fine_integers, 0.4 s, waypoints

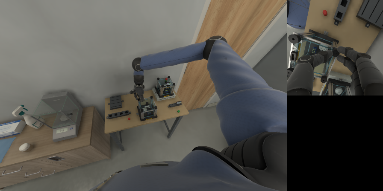R 702 -126 166, 6 1 -100, 95 31 6, 13, tips 0 -19 176, 15 16 177, -15 16 177. Base. Head -14 48. Camera 134 -26 858, 64 -16 -75, -25 -97 0
70211,-12626,16583,18190,25103,741,1319,0,-1938,17553,1517,1619,17717,-1517,1642,17707,0,0,0,-2502,8378

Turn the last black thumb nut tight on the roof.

70383,-12601,16779,8204,30069,958,2117,0,-2311,17493,1517,2037,17696,-1517,2088,17690,-1,2,1,-2492,8377
